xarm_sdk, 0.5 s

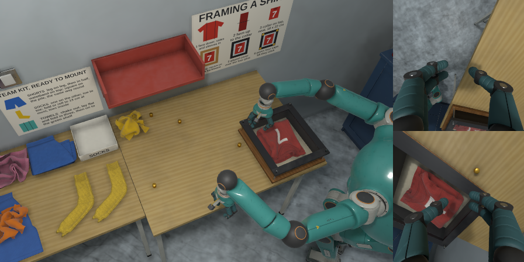R 614 18 156, -1 1 -100, 100 3 -1, 38, tips 0 -28 146, 12 28 147, -12 27 147. L 575 471 155, 0 0 -100, 94 -34 0, 38, tips 0 28 146, 12 -27 147, -12 -27 147. Base. Camera 388 1043 1491, 28 -52 -81, -87 -49 1
right.set_servo_cartesian([613.9, 18.2, 156.3, -179.3, -0.8, 91.7])
right.set_gripper_position(259)
right.move_thumb(0.0, -28.2, 145.9)
right.move_index(11.5, 27.6, 146.9)
right.move_middle(-11.5, 27.2, 147.0)
left.set_servo_cartesian([575.4, 471.1, 155.5, -179.8, 0.1, 70.0])
left.set_gripper_position(257)
left.move_thumb(0.0, 27.9, 145.5)
left.move_index(11.5, -27.3, 146.7)
left.move_middle(-11.5, -27.4, 146.7)
base.move(0.0, 0.0, 0.0)

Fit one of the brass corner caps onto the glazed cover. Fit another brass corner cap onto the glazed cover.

right.set_servo_cartesian([614.0, 18.7, 156.1, -179.3, -0.7, 91.7])
right.move_thumb(0.0, -28.1, 145.9)
right.move_index(11.5, 27.5, 147.0)
right.move_middle(-11.5, 27.1, 147.0)
left.set_servo_cartesian([575.6, 471.7, 155.0, -179.9, 0.1, 70.0])
left.move_thumb(0.0, 27.8, 145.6)
left.move_index(11.5, -27.1, 146.7)
left.move_middle(-11.5, -28.0, 146.8)
base.move(12.9, 87.7, -6.9)
